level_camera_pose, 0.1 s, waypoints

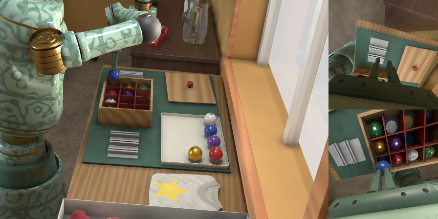R -115 864 1756, 0 100 0, 1 0 -100, 10. L -23 809 1946, 0 100 0, 100 0 1, 20. Base. Camera 1768, 5 51 86, 100 -9 0
R471716689500600500501500400010 L494702737500600500600500501020 B500500500

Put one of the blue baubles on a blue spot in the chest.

R471717689499600500500500400008 L494703737499600500600501501020 B500499500
